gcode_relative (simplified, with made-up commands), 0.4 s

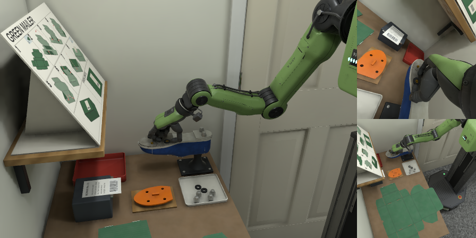R 528 -329 916, -5 -15 -99, 94 -34 0, 19, tips 17 23 107, 17 70 107, 6 44 74, -10 40 66. Base. Camera 775 568 1494, -27 -84 -46, -95 31 0

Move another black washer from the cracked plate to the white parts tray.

G91 G1 X0.0 Y0.0 Z0.0 A0.0 B0.0 C0.0 S10.3
M100 (thumb) 0.4 5.3 -1.0
M100 (index) 0.4 -8.0 0.0
